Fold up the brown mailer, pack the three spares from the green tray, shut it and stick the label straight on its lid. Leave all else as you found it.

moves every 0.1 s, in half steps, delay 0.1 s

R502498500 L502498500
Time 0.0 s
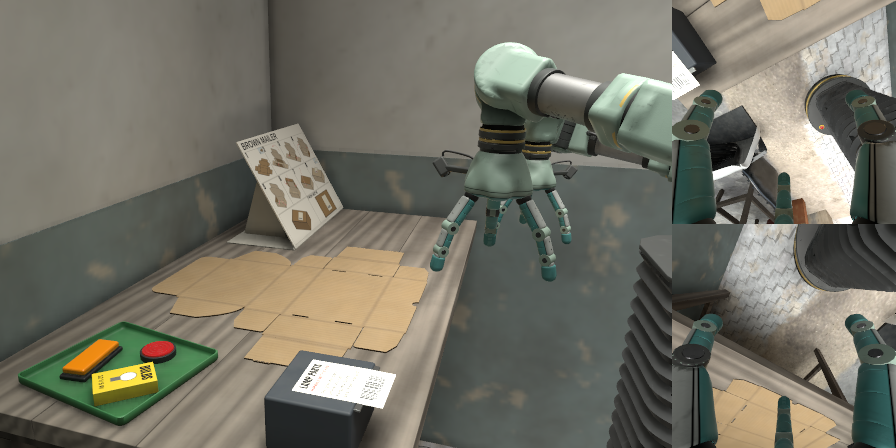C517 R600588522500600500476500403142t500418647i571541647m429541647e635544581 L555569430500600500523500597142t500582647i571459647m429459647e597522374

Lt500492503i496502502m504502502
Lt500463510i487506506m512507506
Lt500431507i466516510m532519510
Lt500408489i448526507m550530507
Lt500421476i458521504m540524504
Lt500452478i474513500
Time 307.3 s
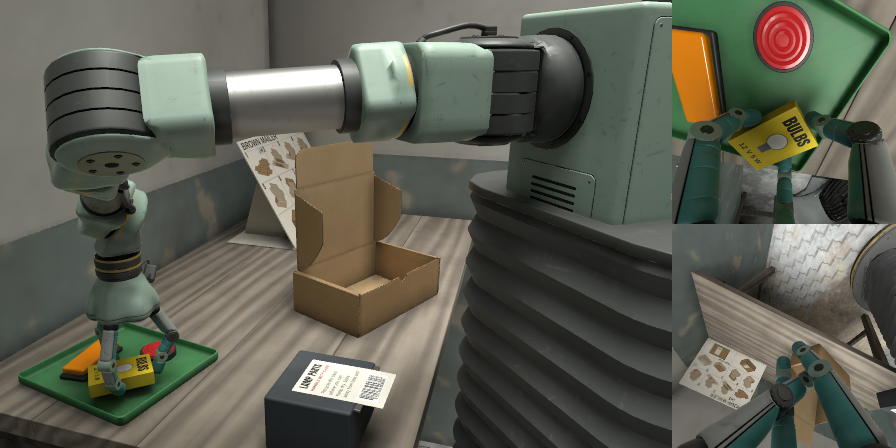C517 R614548529468591527455511411028t500534630i513512655m487507655e702502500 L428609424500600500591500541057t500535646i533482646m467482646e452514368

L607442551500452500500
L621454558500430500500
L629462559500422498500
L637468559500418498500
L644472560500420498500
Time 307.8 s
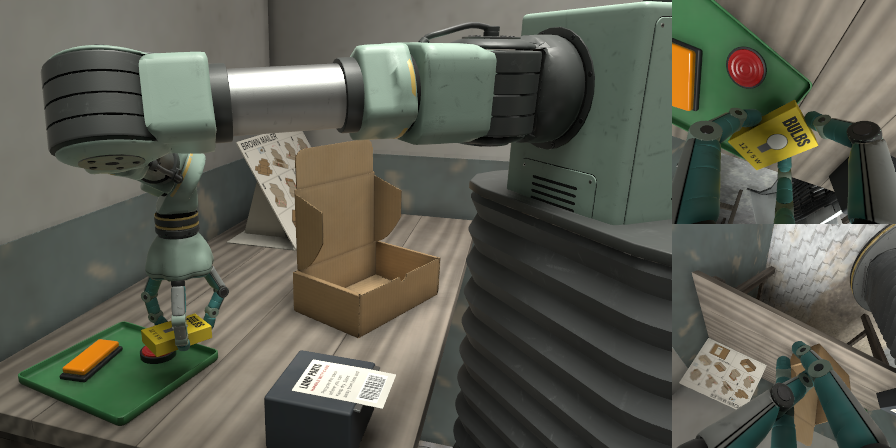C517 R614548529468591527455511411028t500534630i513512655m487507655e702502500 L448598434500600500574500568057t500535646i533482646m467482646e452513369

L650474562500422500500
L650474564500424500500e481496614
L650476564500422500500e487496630
L644476564500420500500
L638478561500418498500
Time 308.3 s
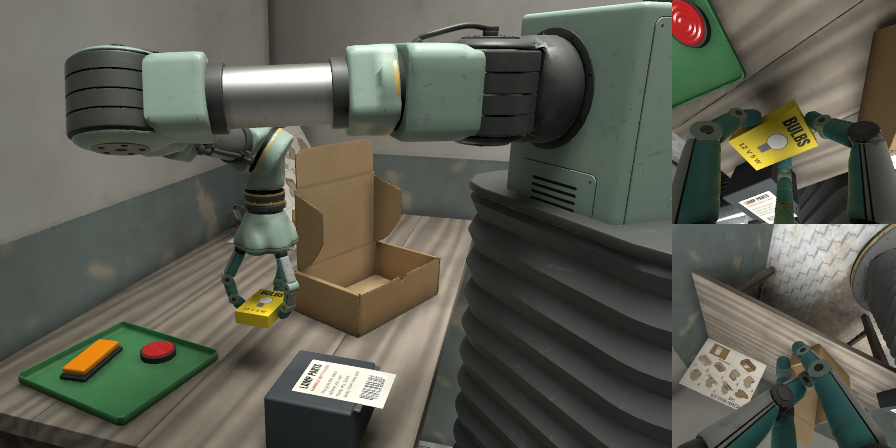C517 R614548529468591527455511411028t500534630i513512655m487507655e702502500 L478593447500600500528500596057t500535646i533482646m467482646e449513387

L627480560500416498500
L613482557500414498500t500494499i488505497m512505497
L599484554500414500500
L583486551500414500500
L568486548500416500500e530518594
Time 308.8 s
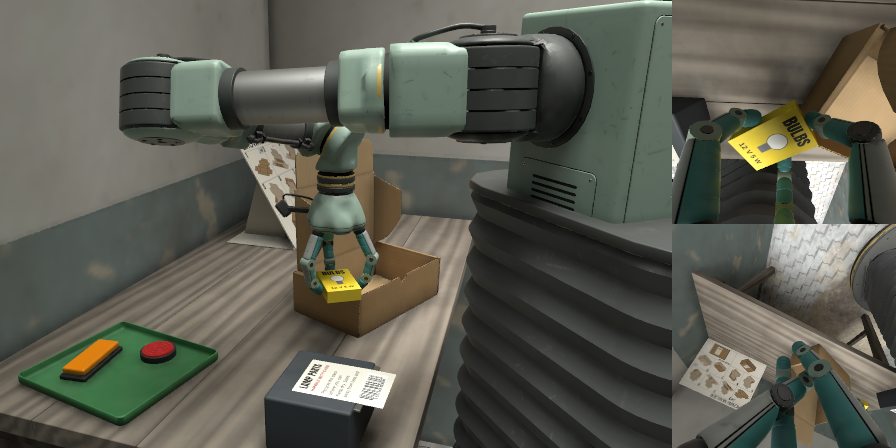C517 R614548529468591527455511411028t500534630i513512655m487507655e702502500 L503590460500600500470500595057t500535646i533482646m467482646e451516415

L554488548500416500500
L544490548500416500500
L537492557500416500500
L532496566502416500500
L529498580502416500500
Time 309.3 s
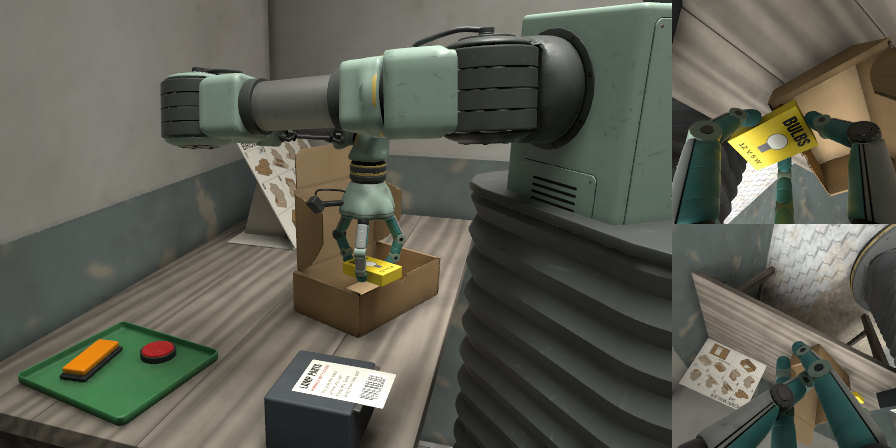C517 R614548529468591527455511411028t500534630i513512655m487507655e702502500 L515588471500600499421500562057t500535646i533482646m467482646e457520432

L526502590502416500500
L523504606500416500500
L522508619500416500500
L519510633500416500500
L517512635502422500500
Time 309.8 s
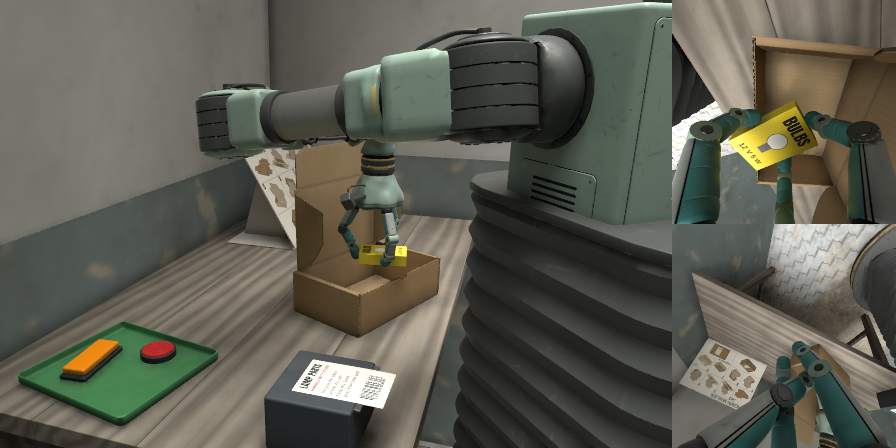C517 R614548529468591527455511411028t500534630i513512655m487507655e702502500 L520589490500600499400500507057t500535646i533482646m467482646e466526446

L510508599502444500500
L504504554
hold
L498496498502498500500
L500496496
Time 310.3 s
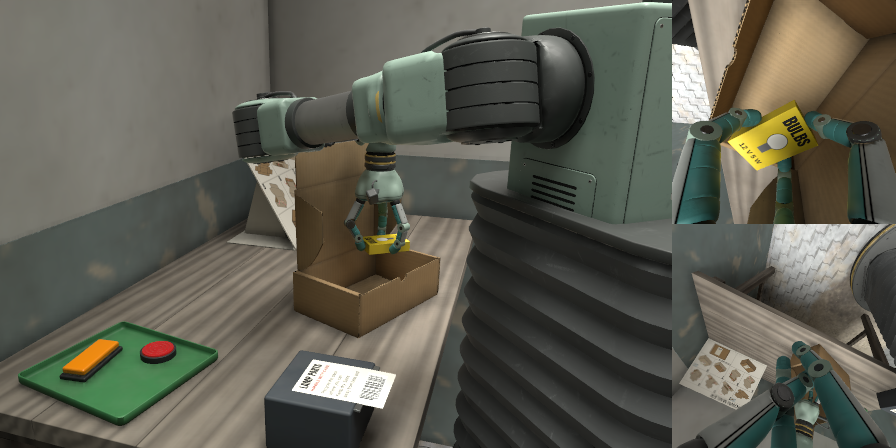C517 R614548529468591527455511411028t500534630i513512655m487507655e702502500 L522591509500600499405500470057t500535646i533482646m467482646e475529456

Lm513504497
L500512500
L500536500
L498560498
L498574496500498500500
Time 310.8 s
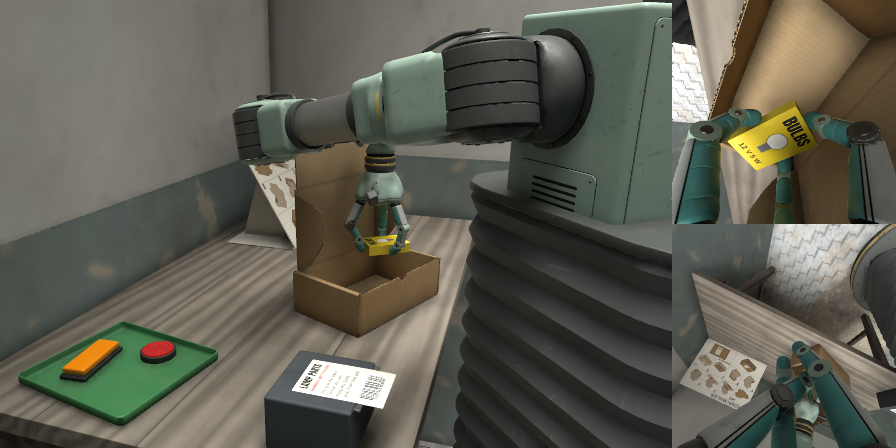C517 R614548529468591527455511411028t500534630i513512655m487507655e702502500 L522592509500600500405500470057t500535646i533482646m467481646e475530456

L498576498
L500576498
L500564498
L500550498
L500534496
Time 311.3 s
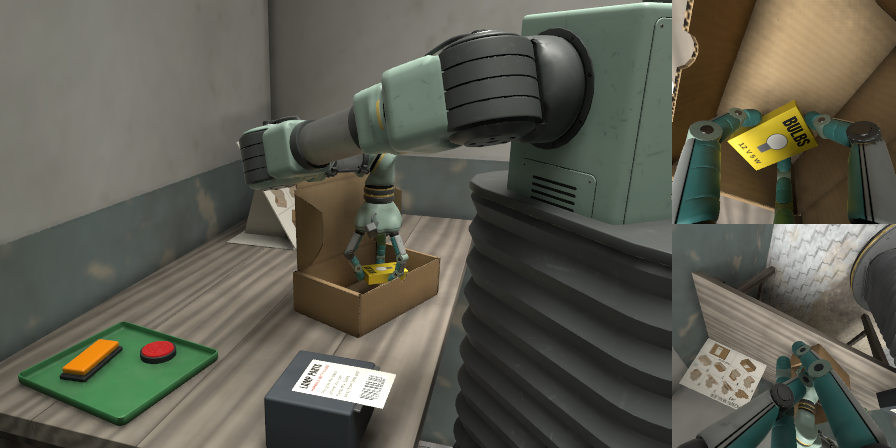C517 R614548529468591527455511411028t500534630i513512655m487507655e702502500 L522608509500600500405500469057t500535646i533482646m467481646e478539455

L500528496i487504497
L498520498
L498512498
hold
hold
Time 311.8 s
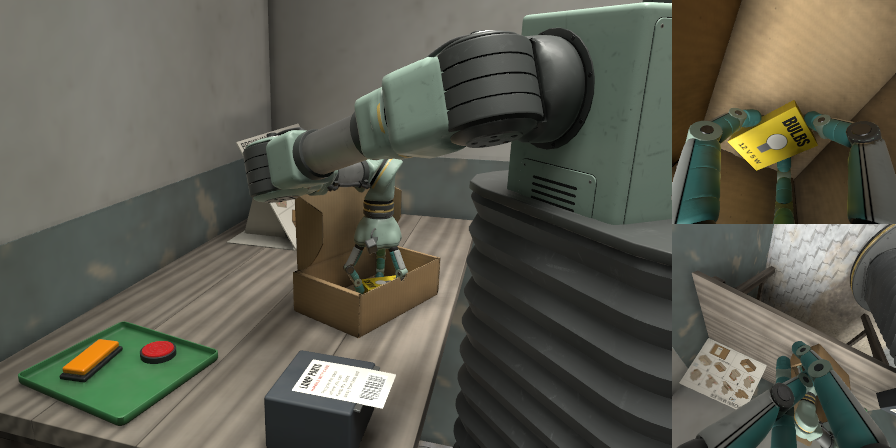C517 R614548529468591527455511411028t500534630i513512655m487507655e702502500 L522614509500600500405500469057t500534646i533482646m467481646e479543454

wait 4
L498498496
hold
hold
hold
Lt500496499i490503498m509504498
Lt500499500i497501500m503501500
Lt500501500i501500500m499500500
Lt500502500i502499500m498499500
Lt500503500i502498500m497498500
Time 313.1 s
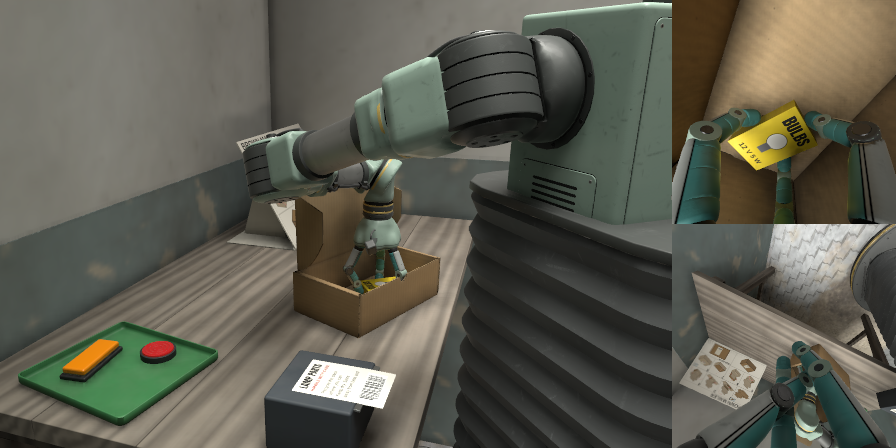C517 R614548529468591527455511411028t500534630i513512655m487507655e702502500 L522614509500600500405500469060t500536646i534481646m466481646e479543454

Lt500504500i503498500m497498500
Lt500509500i506496500m494496500
Li505497500
Li503498500
Lm499499500
hold
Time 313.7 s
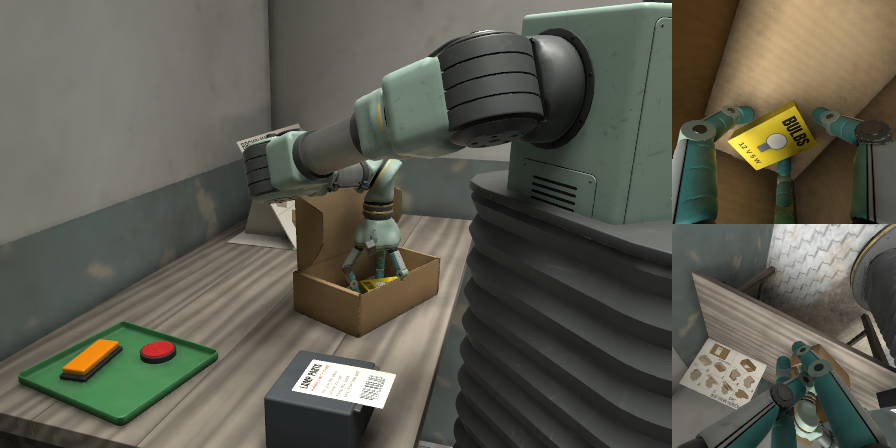C517 R614548529468591527455511411028t500534630i513512655m487507655e702502500 L522614509500600500405500469076t500545646i540477646m459477646e479543454

hold
L498470496t500503500i502499500m499499500
L498440496
L493402491
L492382479i501499500
L499390444
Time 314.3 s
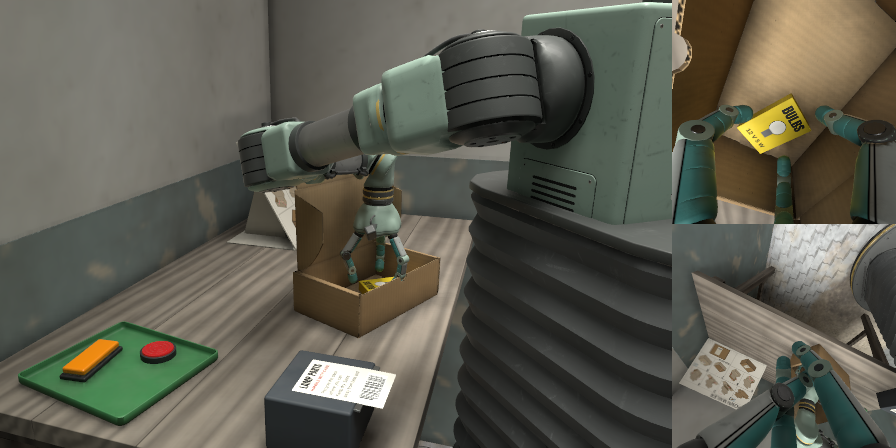C517 R614548529468591527455511411028t500534630i513512655m487507655e702502500 L521605509500600500405500469080t500548646i542476646m459476646e477539454

L504410407
L495442372500508500500
L474460356500514500500
L444478352498522500500e423470390
L418486360498524500500e421470368
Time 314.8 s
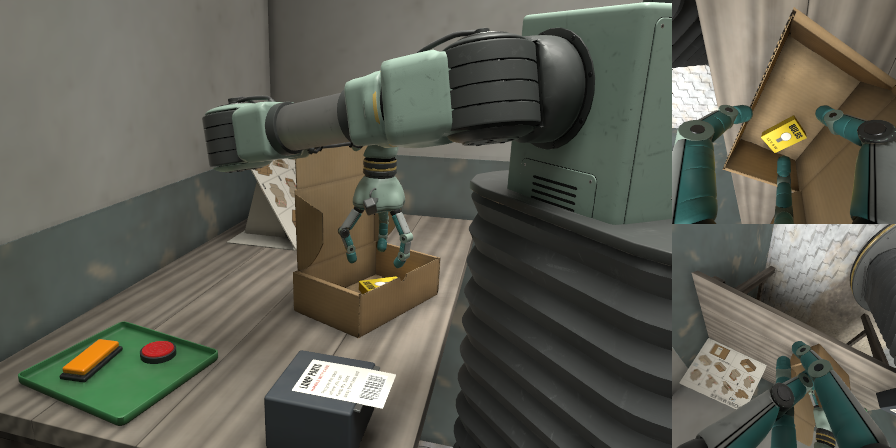C517 R614548529468591527455511411028t500534630i513512655m487507655e702502500 L520589488500600501404500473080t500548646i542476646m459476646e466530445

L395492374498524500500e425466352
L380496386498522500500
L369500399498520500500
L362502409498520500500
L357504420500518500500
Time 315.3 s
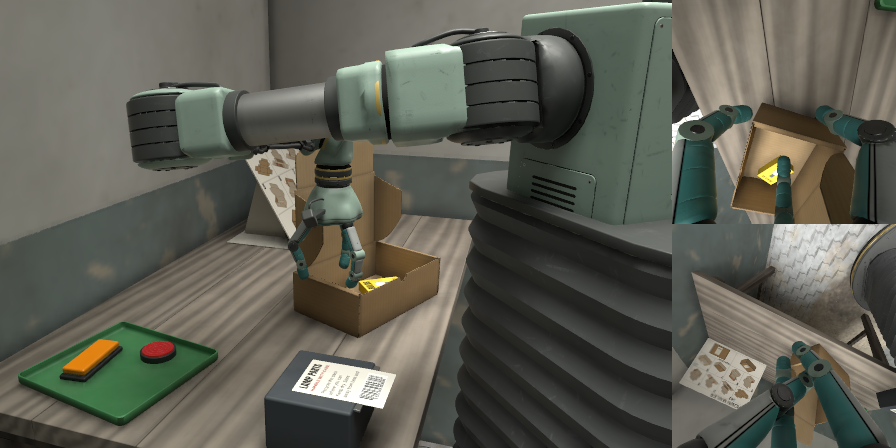C517 R614548529468591527455511411028t500534630i513512655m487507655e702502500 L497589464500600500401500489080t500548646i542476646m459476646e452523415

L352506430500518500500
L348510438500518500500
L345510447500518500500
L342512455500518500500
L340512461500516502500
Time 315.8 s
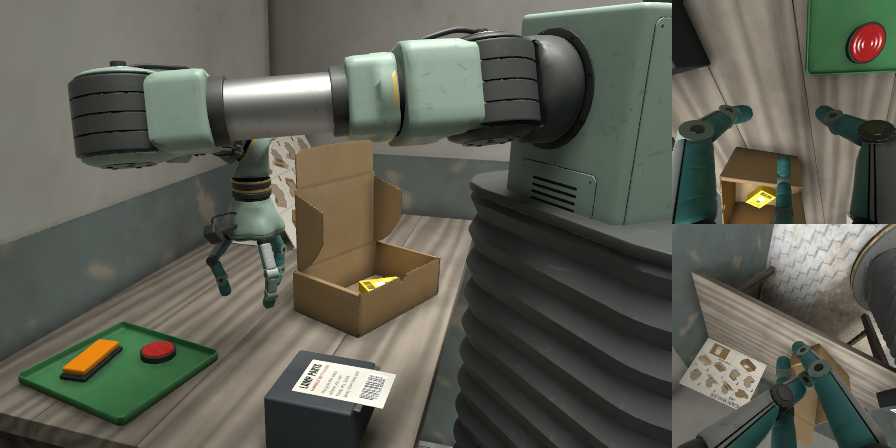C517 R614548528468591527455511411028t500534630i513512655m487507655e702502500 L463591450501600500400501503080t500548646i542476646m459476646e449516382

L341514465500516502500
L341512465500518502500
L341512465500520502500
L341510465500520502500
L341510465500516502500
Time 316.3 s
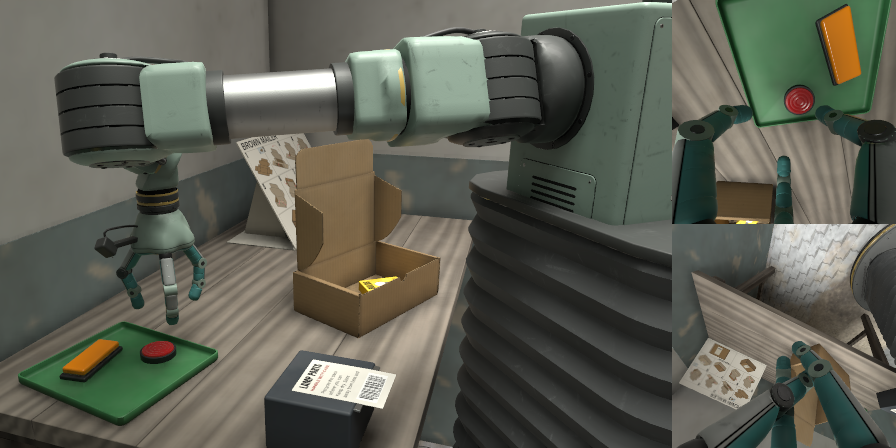C517 R614548529468591527455511411028t500534630i513512655m487507655e702502500 L433594444501600500401501514080t500548646i542476646m459476646e450515378

L349508466500512502500e494508545
L392504475
L443498487
hold
hold
